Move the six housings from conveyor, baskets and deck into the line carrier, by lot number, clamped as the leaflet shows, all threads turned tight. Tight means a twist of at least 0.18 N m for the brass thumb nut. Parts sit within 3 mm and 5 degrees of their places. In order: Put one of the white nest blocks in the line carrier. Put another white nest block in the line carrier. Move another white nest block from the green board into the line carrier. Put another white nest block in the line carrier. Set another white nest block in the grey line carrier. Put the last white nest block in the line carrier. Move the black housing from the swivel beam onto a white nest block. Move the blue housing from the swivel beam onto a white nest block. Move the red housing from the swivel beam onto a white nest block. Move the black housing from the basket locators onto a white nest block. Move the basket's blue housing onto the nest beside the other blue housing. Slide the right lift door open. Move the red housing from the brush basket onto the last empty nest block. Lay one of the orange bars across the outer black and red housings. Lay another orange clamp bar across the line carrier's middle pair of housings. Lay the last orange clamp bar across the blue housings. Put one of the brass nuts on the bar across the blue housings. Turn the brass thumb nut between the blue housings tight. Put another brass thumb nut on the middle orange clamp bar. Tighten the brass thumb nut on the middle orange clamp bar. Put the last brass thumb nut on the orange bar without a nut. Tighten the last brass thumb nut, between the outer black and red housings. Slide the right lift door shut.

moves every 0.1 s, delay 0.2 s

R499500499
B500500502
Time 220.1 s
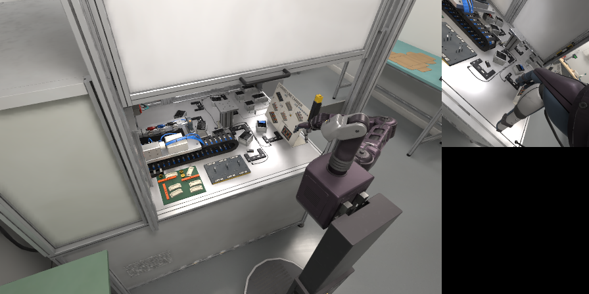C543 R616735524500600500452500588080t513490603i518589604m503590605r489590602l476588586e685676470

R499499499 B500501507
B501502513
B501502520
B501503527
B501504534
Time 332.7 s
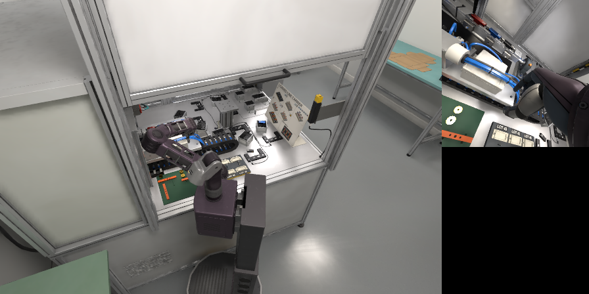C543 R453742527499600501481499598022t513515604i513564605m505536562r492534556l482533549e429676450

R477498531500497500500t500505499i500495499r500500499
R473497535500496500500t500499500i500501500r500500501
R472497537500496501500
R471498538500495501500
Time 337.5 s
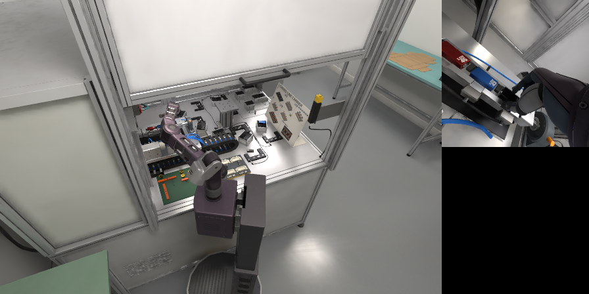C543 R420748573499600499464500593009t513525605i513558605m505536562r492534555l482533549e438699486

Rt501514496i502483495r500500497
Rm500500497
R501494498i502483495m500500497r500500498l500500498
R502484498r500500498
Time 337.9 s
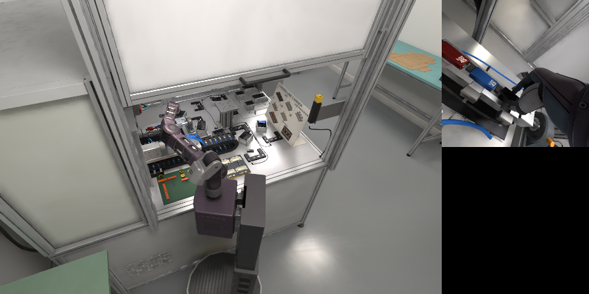C543 R420748573499600500464500593006t513528604i513557606m505536559r492534553l482533548e438699486

R507477491500501500500t501512496i502485496m500500497r500500498l501500498
R515478479500502501500i502486496r500500498l501501498
R523486466500503501500
R529494457500504500500t501513495m500500498r500500498l500500498e486473463
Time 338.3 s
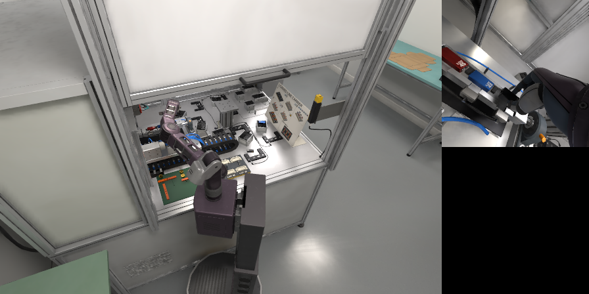C543 R422742571499600499465500594005t513527604i513555605m505536556r492533551l482533546e438696485

R532499454500505499500e489475463
R533501453500505499500e491478464
R533502454500505499500m500501499r500501499l500501499e494481467
R534502454500505499500
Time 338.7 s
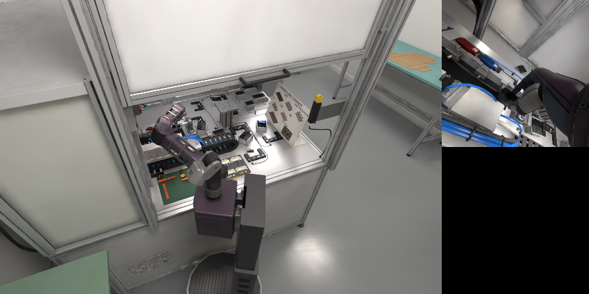C543 R433740555498600500470499596005t513527604i513555605m505536554r492533549l482534544e433685470

R533502455499505499500
R531501457499505499500
R526501463499504500500r499501499
R520501471500503500500
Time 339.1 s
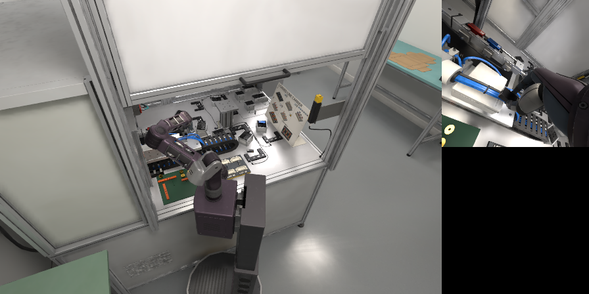C543 R447741535498600501478499598006t513527604i513555605m505537553r492534548l482535543e430677454

R514501481
R507500490499501499500
hold
hold
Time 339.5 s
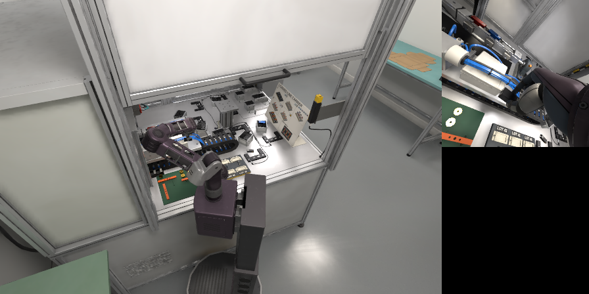C543 R453742527498600501481499598006t513527604i513555605m505537553r491535547l482535543e430676449

hold
B499500499
B494504490
R501500499 B485510473
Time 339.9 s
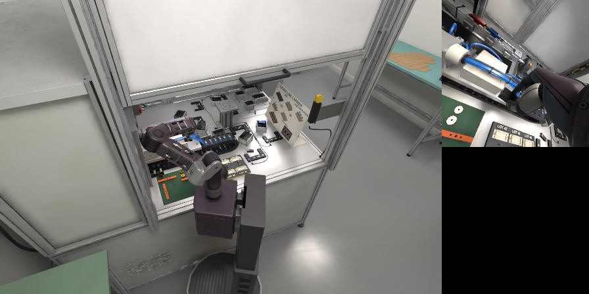C543 R453742527499600500481500598006t513527604i513555605m505537553r491535547l482535543e430676449

B477516455
B471520444
B469521441
B471520446
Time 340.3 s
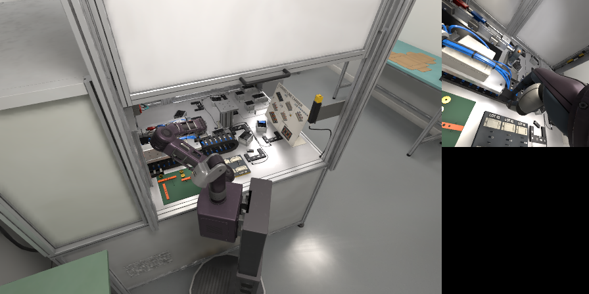C543 R478742525499600500493500600006t513527604i513555605m505537553r491535547l482535543e446675451

B478515459
B487509475
hold
hold
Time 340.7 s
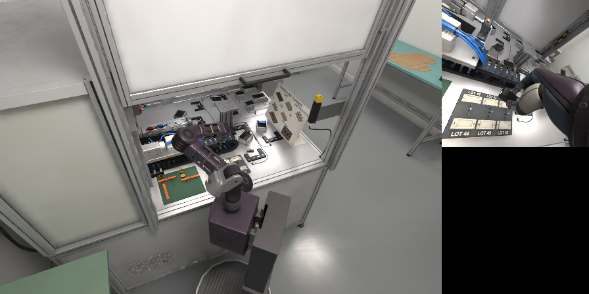C543 R504741518498600500506500600006t513527604i513555605m505537553r491535547l482535543e462676450

hold
hold
hold
hold
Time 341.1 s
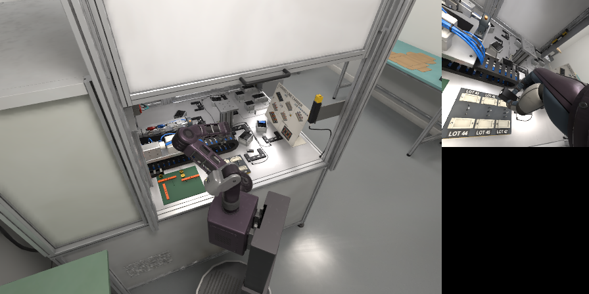C543 R503742519499600500506500600006t513527604i513555605m505537553r491535547l482535543e462676450

hold
hold
R501508502500498499500
R502518505501495499500
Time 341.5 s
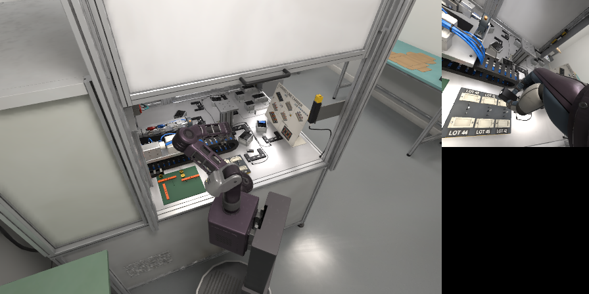C543 R503742519499600500506500600006t513527604i513555605m505537553r491535547l482535543e462676450

R503530510501492499500
R503538513501489499500
R503543515501488498500
R503545516502488498500
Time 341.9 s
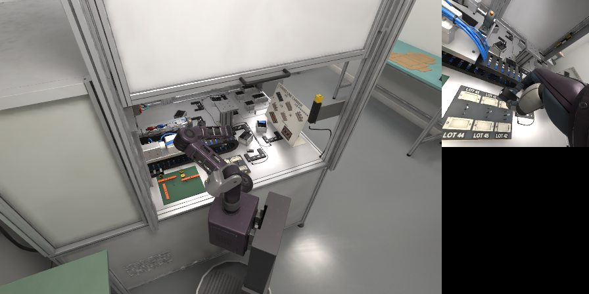C543 R504753523501600501495499600006t513527604i513555605m505537553r491535547l482535543e462683459

R504547516502487498500e507542531
R504547516502487498500e509542528
R504548516502487498500e512543526
R504547515502488498500e513543522
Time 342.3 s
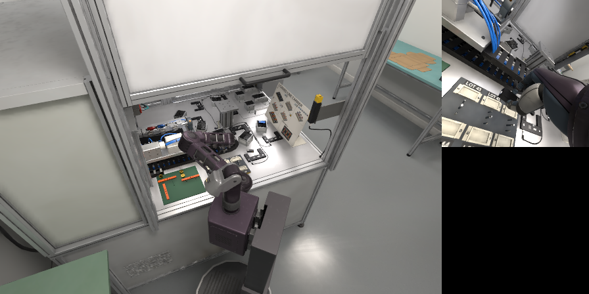C543 R506772530504600503478498597006t513527604i513555605m505537553r491535547l482535543e465700470

R503545511502491499500e511539516
R502541506501494499500
R501532502
R500522500501499500500
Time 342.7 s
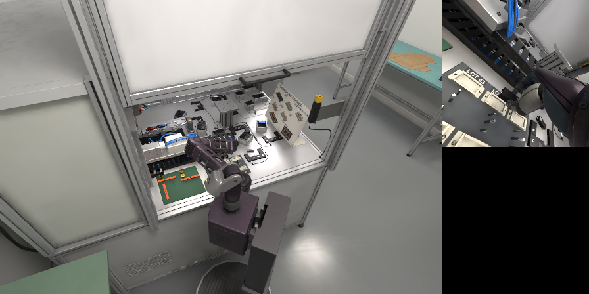C543 R507788535505600505466497594006t513527604i513555605m505537553r491535547l482535543e468712476

R500512499
R500506498
hold
R500501499
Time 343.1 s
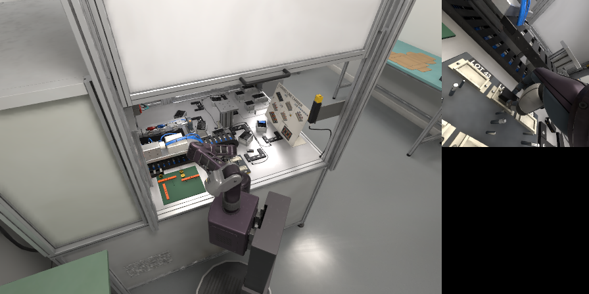C543 R507797536505600506464497593006t513527604i513555605m505537553r491535547l482535543e470721478

R500500499
hold
hold
R500500498501499501500
R501501498504499502500
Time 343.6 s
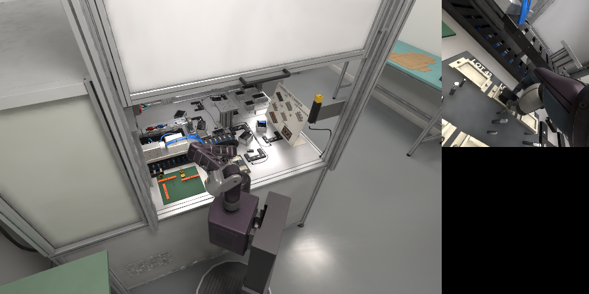C543 R507797535505600506464497593006t513527604i513555605m505537553r491535547l482535543e470722478

R501502498505499502500
R500503498
R500503498
R499502498500500501500
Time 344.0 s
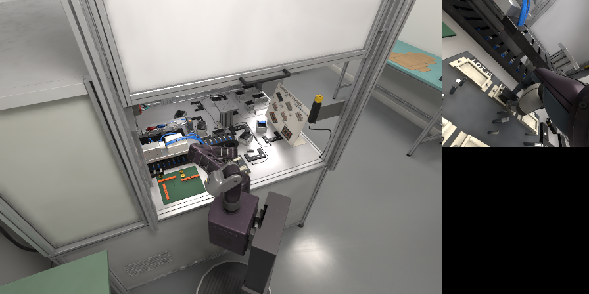C543 R507798535503599510463491592006t513527604i513555605m505537553r491535547l482535543e470724477

R498502499499500503500
R499502499498500505500
R501502499498500505500e510497509
R502502499499500505500
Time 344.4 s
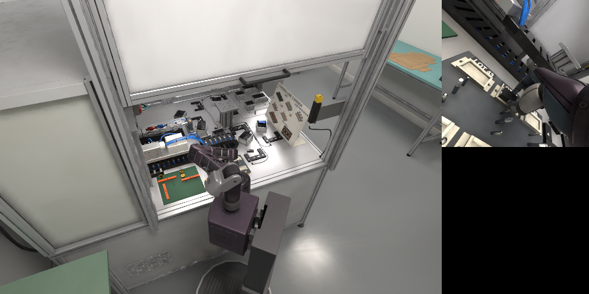C543 R506800535499600509463491593006t513527604i513555605m505537553r491535547l482535543e471725478

R501501499499500503500
R501500499
hold
hold
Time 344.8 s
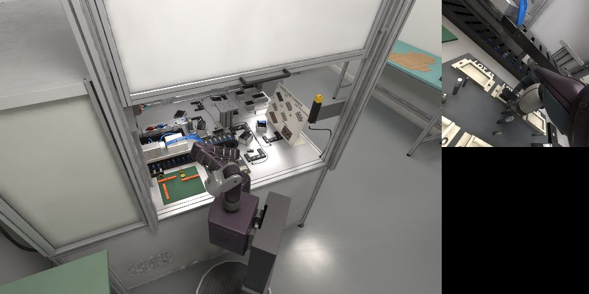C543 R507800535495600508464491593006t513528603i513555605m505537553r491535547l482535543e473724480

Rt501506498i501493498r500501500
Rt499500500i500499500r500500499
Rt500498500i500502500r500499500
R500500499t500496500i500504500r500499500
Rt500496500
Rr500501500
Rt500495501
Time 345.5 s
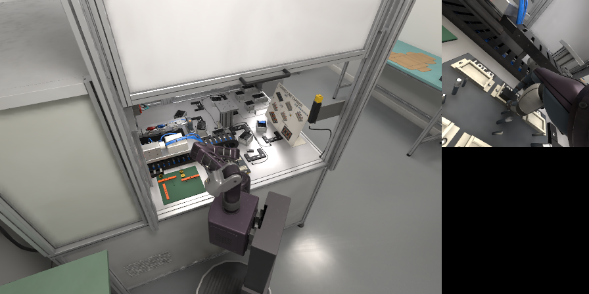C543 R507800535495600507464491593008t513527603i512558606m505537553r491534547l482535543e473724481

Rt500494501
R500494498
R501485498t499493501
R500472497
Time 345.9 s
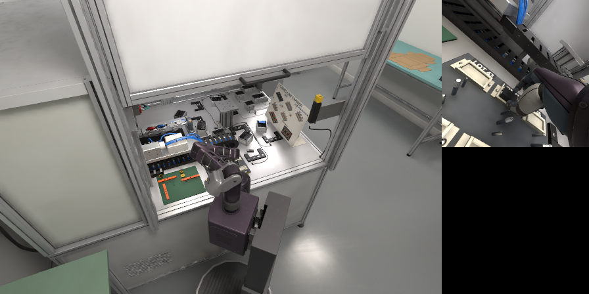C543 R507800535495600507464492593011t513525603i512559606m505537553r492535547l482535543e473723480

R500461496500502500500t500498500m500500502r500500501l500500501e494471497
R498454493499505500500m500500505r500500503l501498502
R497451488498508500500i500499500m500499506r500499503l500498504
R497450484498511500500m500499506r500499506l500499503e486458480
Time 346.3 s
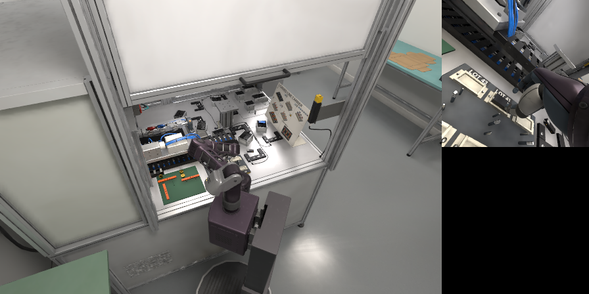C543 R507788534495600507465492593016t512520604i512560606m505537554r492535548l482535543e471717479

R496449482498513499500t500500501m500500504r500499504l500500502e486455474
R496449481497514499500m500500502r500500504l500500501
R496448481497514499500m500500502r500500502l500500501
R497451481497514499500m500500502l500500501
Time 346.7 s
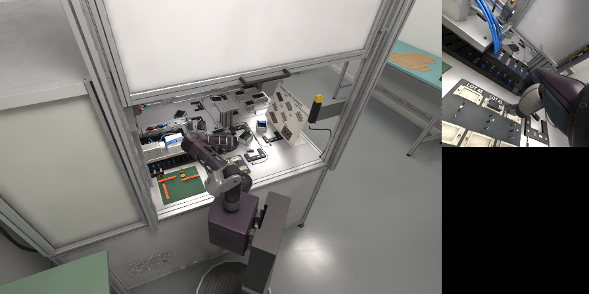C543 R505766527497600505483495598015t512520605i512559606m505536561r492534554l482533547e464695468

R497454483498513499500r500500501l500500501
R497460485498511499500l500500501e498468469
R497468488498509499500l500500501
R498479492498506500500l501500501
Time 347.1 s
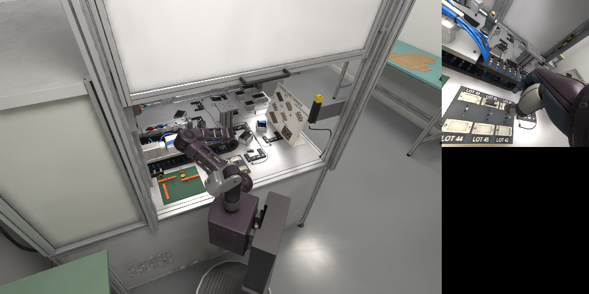C543 R504749521498600502499498600015t512520605i512559606m505536562r492534555l482533548e461684458

R499490496l501500501
hold
Rl500500501
hold
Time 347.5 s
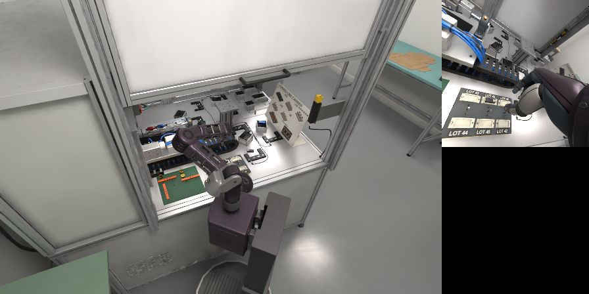C543 R503742519498600500506500600015t512520605i512559606m505536562r492534555l482533549e461677450

hold
hold
hold
R500500499
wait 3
B502498505
B509494518
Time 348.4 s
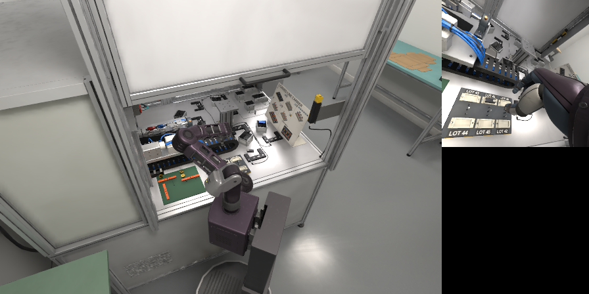C543 R503742519498600500506500600015t512520605i512559606m505536562r492534555l482533550e461677450

B519489536
R496501502500500499500 B527484550
B531482558
B530482558
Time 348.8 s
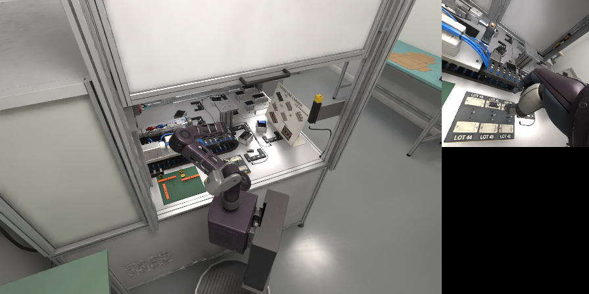C543 R490742522498600500498500600015t512520605i512559606m505536562r492534555l482533550e449677451

B526484551
B519488537
B510494519
hold
